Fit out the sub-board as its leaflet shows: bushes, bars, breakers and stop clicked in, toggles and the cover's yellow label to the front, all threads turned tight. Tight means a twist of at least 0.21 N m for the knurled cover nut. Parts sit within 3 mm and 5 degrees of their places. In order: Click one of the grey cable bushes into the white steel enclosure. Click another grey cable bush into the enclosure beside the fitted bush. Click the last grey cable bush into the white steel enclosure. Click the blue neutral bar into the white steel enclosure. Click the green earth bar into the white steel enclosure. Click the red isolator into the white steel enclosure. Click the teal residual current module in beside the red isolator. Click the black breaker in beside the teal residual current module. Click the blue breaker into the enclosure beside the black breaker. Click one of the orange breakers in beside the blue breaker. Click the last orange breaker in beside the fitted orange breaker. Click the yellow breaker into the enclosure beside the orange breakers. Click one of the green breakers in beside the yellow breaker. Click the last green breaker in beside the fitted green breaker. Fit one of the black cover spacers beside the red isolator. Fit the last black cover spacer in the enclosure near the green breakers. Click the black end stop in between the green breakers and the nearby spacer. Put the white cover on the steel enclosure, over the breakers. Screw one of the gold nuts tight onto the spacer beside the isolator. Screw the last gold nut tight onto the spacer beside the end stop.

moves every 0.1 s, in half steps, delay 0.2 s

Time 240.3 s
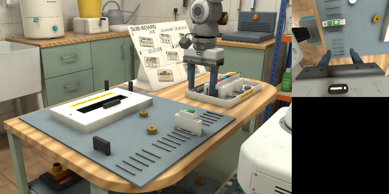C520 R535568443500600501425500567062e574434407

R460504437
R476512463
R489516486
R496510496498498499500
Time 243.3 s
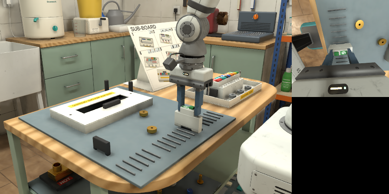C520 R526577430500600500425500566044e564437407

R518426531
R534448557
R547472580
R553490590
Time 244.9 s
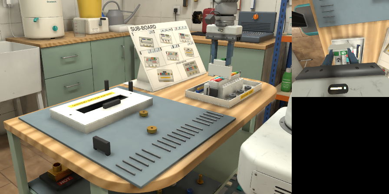C520 R562556490499600499425500567044e583437423

R556502593
R556502593
R557502591
R555502590
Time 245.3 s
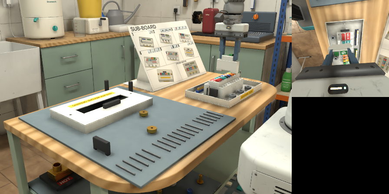C520 R574556510499600500425500566044e586443437

R553502587503502499500
R547504580
R536508558
R521518530500500500500
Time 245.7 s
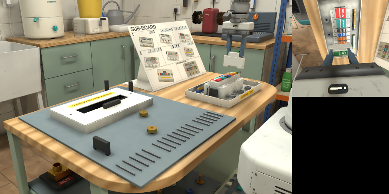C520 R587556532500600500426500567044e592454453

R506518510
R501508503
hold
hold
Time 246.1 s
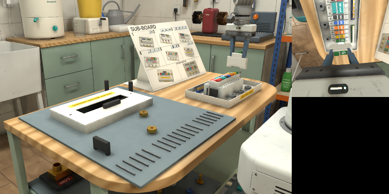C520 R591560538500600500426500567044e593457457

hold
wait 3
R500512500
R501526503500502500500
R501544503
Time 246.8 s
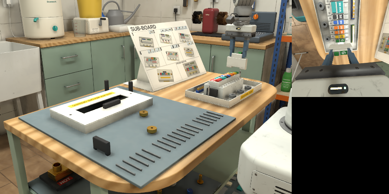C520 R591560538500600500426499567044e593457457

R500556500
R499562497
R500558500
R500546500
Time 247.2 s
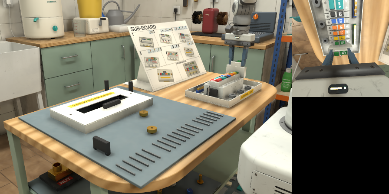C520 R591570539500600500426500568044e593460461

R500530500
R501522498
R498520499
R498526499
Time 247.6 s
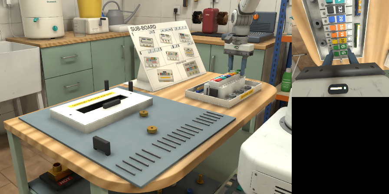C520 R591579539500600500426499568044e593465465

R498528499
R500524500
hold
hold
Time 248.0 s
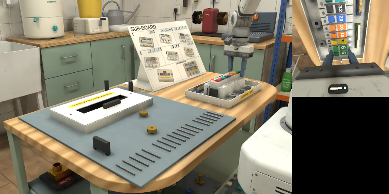C520 R591580539500600501426499568044e593466465

R498518499
R498510499
R500502500
R500496500
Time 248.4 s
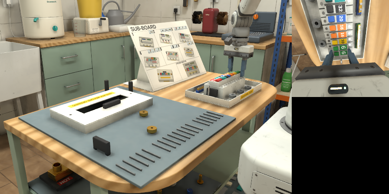C520 R591580539500600501426499568044e593466465

hold
hold
R498496499500500500516
hold
hold
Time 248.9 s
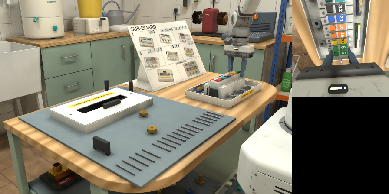C520 R591580539500600500426500568044e593465465

hold
hold
hold
R500492500
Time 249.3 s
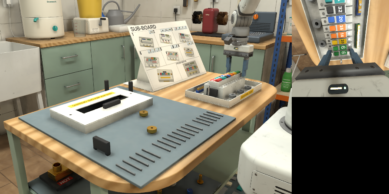C520 R591579538500600500426500568060e593465465

R500480500
R488462496
R467446490500502500500
R441452479500504500500
R416472471500504500500
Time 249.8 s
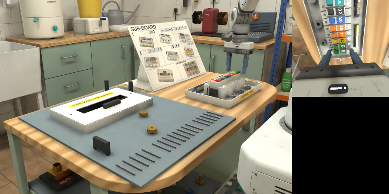C520 R590575538500600500426499568060e592463463

R401492466500506500500
R395500465500506500500
R395500465500506500500
R395500465499506502500
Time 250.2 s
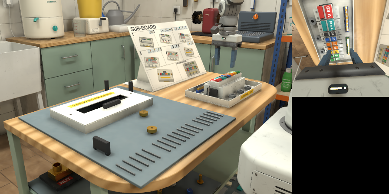C520 R571569531500600501429500571060e582457456

R395500465499506502500
R395498463
R395498463500504500500
R395500465500506500500
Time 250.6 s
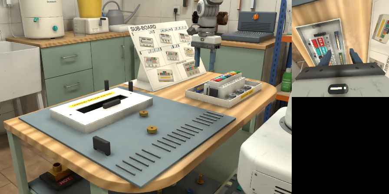C520 R548569524500600500432499574060e571456452

R395500465499506502500
R395500465499506502500
R395500463500506500500
R395502463500506500500
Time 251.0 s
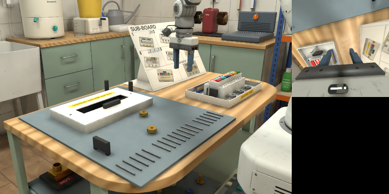C520 R525568516500600500435500576060e560457449

R394500467500506500500
R393500468499506502500
R396500488499508502500
R402500520500508500500
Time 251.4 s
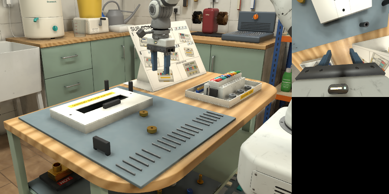C520 R503569508500600500439500579060e549461446

R417510545500510500500
R436526555499508502500
R461534543499506502500
R484534523
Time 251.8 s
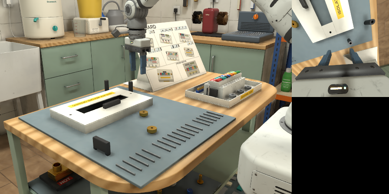C520 R485569511501600500444500583060e540471449

R496524507
R502510501502500501500
hold
hold
